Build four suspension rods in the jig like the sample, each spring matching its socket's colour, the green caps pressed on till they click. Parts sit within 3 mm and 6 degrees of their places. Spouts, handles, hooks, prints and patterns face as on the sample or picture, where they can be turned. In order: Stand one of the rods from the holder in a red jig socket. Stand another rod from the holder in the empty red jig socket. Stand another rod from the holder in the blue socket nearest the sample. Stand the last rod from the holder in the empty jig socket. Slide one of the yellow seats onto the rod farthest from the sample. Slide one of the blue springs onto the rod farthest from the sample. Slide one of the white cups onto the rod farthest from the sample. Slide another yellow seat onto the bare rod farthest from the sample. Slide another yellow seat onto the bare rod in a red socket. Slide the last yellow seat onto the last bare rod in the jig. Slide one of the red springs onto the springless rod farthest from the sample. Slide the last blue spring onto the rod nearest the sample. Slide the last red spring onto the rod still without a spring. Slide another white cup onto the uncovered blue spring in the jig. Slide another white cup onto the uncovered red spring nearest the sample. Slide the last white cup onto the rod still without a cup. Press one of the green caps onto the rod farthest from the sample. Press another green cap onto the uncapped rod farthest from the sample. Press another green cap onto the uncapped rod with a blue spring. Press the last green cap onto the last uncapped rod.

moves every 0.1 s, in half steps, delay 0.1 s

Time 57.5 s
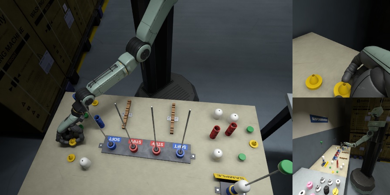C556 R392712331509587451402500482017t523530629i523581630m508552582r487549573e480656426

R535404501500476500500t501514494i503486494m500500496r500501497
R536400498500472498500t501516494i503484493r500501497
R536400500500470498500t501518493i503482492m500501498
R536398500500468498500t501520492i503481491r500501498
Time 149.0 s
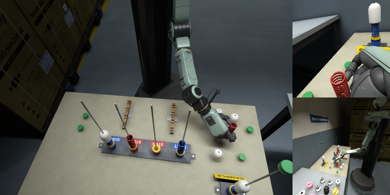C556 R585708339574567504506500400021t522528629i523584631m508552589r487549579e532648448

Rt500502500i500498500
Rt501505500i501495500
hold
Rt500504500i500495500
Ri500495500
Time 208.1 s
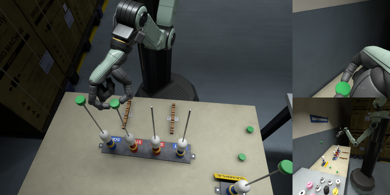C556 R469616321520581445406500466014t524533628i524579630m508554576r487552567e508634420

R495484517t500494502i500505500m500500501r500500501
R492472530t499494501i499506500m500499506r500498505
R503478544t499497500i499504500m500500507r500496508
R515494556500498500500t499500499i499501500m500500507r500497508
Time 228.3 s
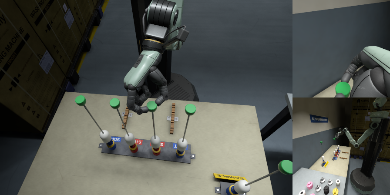C556 R496616317527581448412499453012t523535628i523577630m508554576r487551567e519636420

Rt500511497i503486494
Rt500508497i502490495
R502508500502498500500t500503499i501496499
R502506498t500499500i499500500
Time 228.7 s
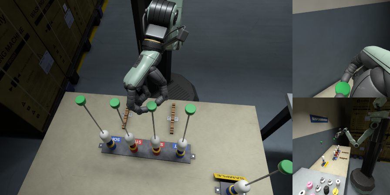C556 R496616317527581448412499453012t523535628i524577630m508554576r487551567e518636420

R500504498502496500500i499500500
Ri499501500
R500500500500496498500t500499500i500501500
R500496502500496498500t500496500i500503500
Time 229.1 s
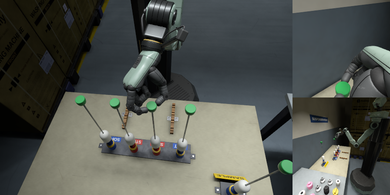C556 R496616317528581449413499451014t523533628i523579630m508554576r487551567e518636420

R494484513t499494501i499505500m500499504r500499504
R486468526m500499508r500498506
R483450533500502500500t499499500m500498509r500499506
R483440531500504500500m500500507r500499507
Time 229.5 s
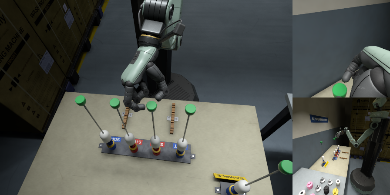C556 R494611321529581449414500450022t523528629i522584631m508552582r487550572e515635418

R488448524502506500500t500501500m499500505r500499506
R493462517i500499500r500499505
R497480509500502500500m500500502
hold
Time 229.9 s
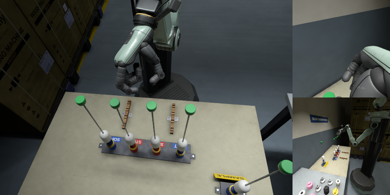C556 R492601326528581448412500453020t522529629i522584631m508552588r487549579e513631414

R500500500
hold
hold
hold
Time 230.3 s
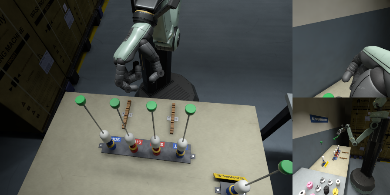C556 R492601326528581448412500453020t522529629i523584631m508552589r487549579e513631414

hold
hold
hold
hold
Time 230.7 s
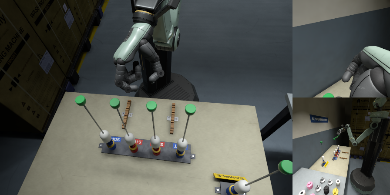C556 R492601326528581448412500453020t522529629i523584631m508552589r487549579e513631414

done
